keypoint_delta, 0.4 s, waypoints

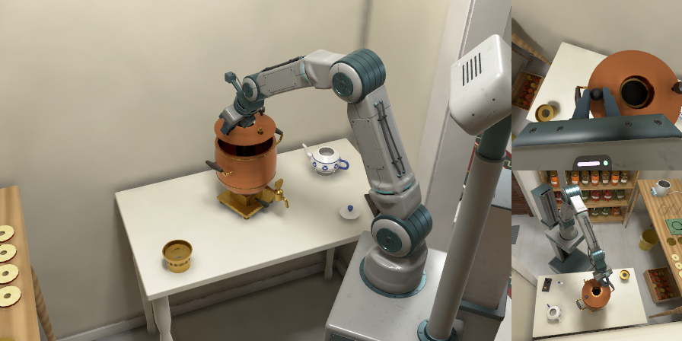R -83 1019 1478, -39 84 37, 69 1 72, 21. Base. Camera 1356, 0 62 78, 100 0 0

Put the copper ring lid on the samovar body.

R501506498515499520486499490 B500500500
